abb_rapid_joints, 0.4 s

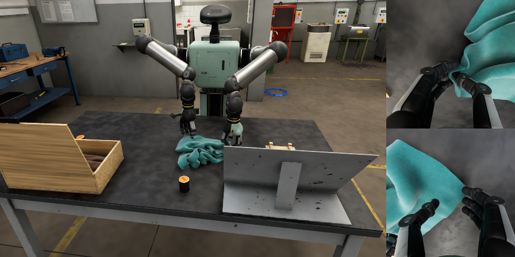R joints 116 19 -124 106 -60 17 -41, 502 -91 43, 0 0 -100, -82 -58 0, 46, tips 0 -32 145, 23 31 147, 0 31 147, -23 31 146. L joints 110 18 -127 86 -61 21 -123, 589 136 20, -1 0 -100, -17 -99 1, 3, tips 0 12 144, 23 7 143, 0 -8 147, -23 1 146. Torso joints 691. Base. Camera 1628 130 666, -87 -15 -46, -16 99 -3
T_ROB_R: MoveAbsJ [116.0,18.9,-123.7,106.0,-59.6,17.0,-40.8], vmax, fine, tool0;
T_ROB_R: g_MoveTo 45.7;
T_ROB_R: Set_thumb [0.0,-32.3,145.0];
T_ROB_R: Set_index [23.0,30.7,146.7];
T_ROB_R: Set_middle [0.0,31.1,146.7];
T_ROB_R: Set_ring [-23.0,30.6,146.2];
T_ROB_L: MoveAbsJ [109.8,18.3,-126.5,85.7,-61.3,21.5,-123.2], vmax, fine, tool0;
T_ROB_L: g_MoveTo 2.7;
T_ROB_L: Set_thumb [0.0,11.9,144.4];
T_ROB_L: Set_index [23.0,6.6,143.0];
T_ROB_L: Set_middle [0.0,-8.5,146.7];
T_ROB_L: Set_ring [-23.0,0.7,146.1];
Set_torso [690.7];
Set_base [0.0,0.0,0.0];

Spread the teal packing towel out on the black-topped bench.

T_ROB_R: MoveAbsJ [114.6,18.7,-125.0,105.3,-58.8,16.0,-43.8], vmax, fine, tool0;
T_ROB_R: g_MoveTo 45.9;
T_ROB_R: Set_thumb [0.0,-32.5,144.9];
T_ROB_R: Set_index [23.0,30.8,146.6];
T_ROB_R: Set_middle [0.0,31.7,146.7];
T_ROB_R: Set_ring [-23.0,30.7,146.1];
T_ROB_L: MoveAbsJ [109.6,18.2,-126.6,85.6,-61.2,21.4,-123.2], vmax, fine, tool0;
T_ROB_L: g_MoveTo 0.0;
T_ROB_L: Set_thumb [0.0,-7.7,134.1];
T_ROB_L: Set_index [23.0,10.4,140.7];
T_ROB_L: Set_middle [0.0,3.8,141.8];
T_ROB_L: Set_ring [-23.0,10.3,141.2];
Set_base [0.0,-0.1,0.0];
